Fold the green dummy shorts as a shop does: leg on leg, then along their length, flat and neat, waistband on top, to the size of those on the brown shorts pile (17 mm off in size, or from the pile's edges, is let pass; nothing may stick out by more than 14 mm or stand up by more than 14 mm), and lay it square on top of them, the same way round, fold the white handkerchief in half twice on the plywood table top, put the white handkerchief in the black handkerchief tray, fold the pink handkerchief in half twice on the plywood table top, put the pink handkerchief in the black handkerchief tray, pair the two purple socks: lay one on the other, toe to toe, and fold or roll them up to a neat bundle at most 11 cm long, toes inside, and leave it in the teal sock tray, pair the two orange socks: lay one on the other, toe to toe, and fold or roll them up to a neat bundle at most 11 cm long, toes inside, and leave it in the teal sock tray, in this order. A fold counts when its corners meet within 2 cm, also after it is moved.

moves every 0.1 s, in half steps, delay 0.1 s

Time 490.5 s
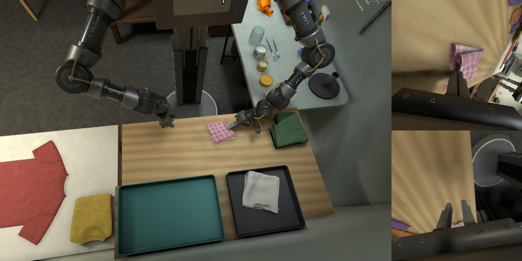C568 R477739355526597503487501599023e404648353 L552757358431569481433428481002e631663405

hold
hold
hold
hold
hold
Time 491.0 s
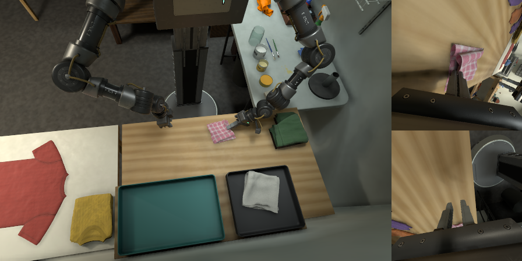C568 R476739355526597503487500599020e401648354 L552757358430569481434428481002e631663405

R500500500
hold
hold
L502500501
L502494501500500500510
L500490500500500500507
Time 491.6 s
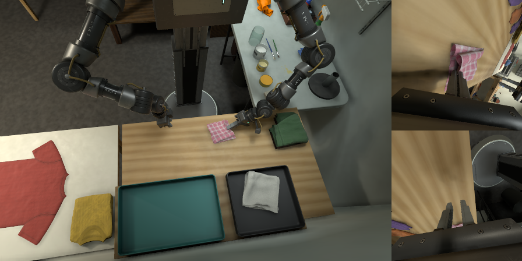C568 R476739355526597503487500599020e401648354 L552756358431569481433428481002e631663405

L496490499500500500511
L496494501
L496496499e500494494
L502498500e503492495
L507498502
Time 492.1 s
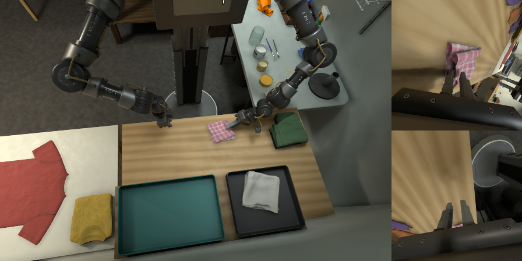C568 R476739355526597503487500599020e401648354 L552755358431569481433428481014e632662404

L516498506
L520498507
L524496506500500498500
L525494508501500496500
L527492508
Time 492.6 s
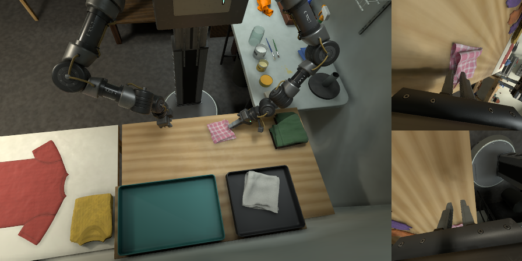C568 R476739355526597503487500599020e401648354 L555754359431570481433428481014e634660405

L525490508502500493500
L521488509504500484500
L519484510508500475500
L515480511509500471500
L515478511509500471500
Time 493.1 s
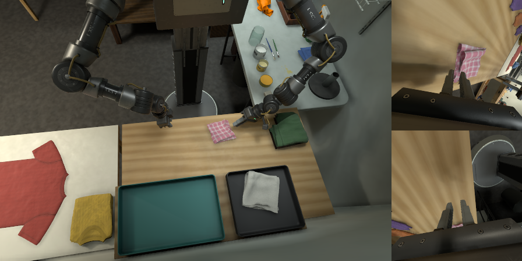C568 R476739355526597503487500599020e401648354 L562751361439577483426437479014e638655405

L513476511509500471500
L509474510509500471500
R500500500 L506482507505500480500
hold
hold
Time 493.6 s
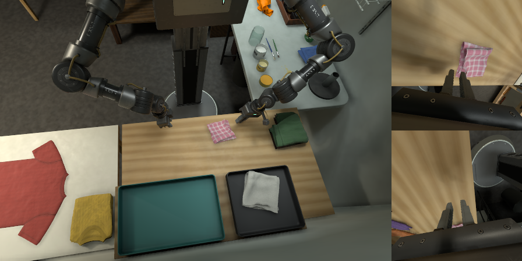C568 R476739355526597503487500599020e401648354 L564746364459590488413457475014e638648399

hold
L484496500504500493495
L469492502506500484493
L457490501507502480500
L457494501507500478500
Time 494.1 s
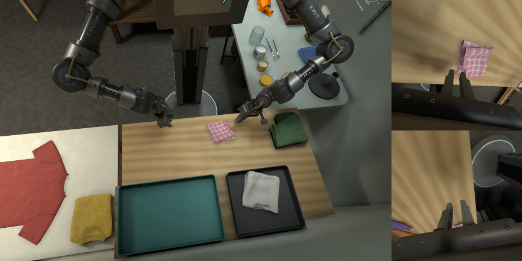C568 R476739355525597503487500599020e401648354 L562745364464593490411463474013e634648395

L457496501507500478495e432496435
L457500501507500480500e426496436
L452506500507500478500
L449514501507500478500
L450524498506500476500
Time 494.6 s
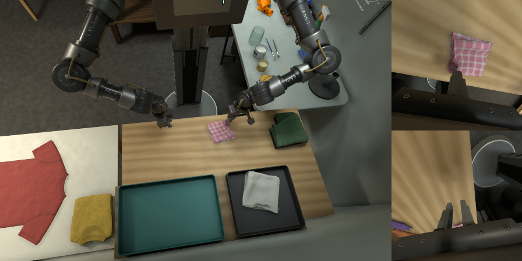C568 R476739355526597503487500599020e401648354 L551745364482598495406481473000e617647380

L459534500506500476500
L474544503505500480500
L491548504503500487500
L508536506
L520516505
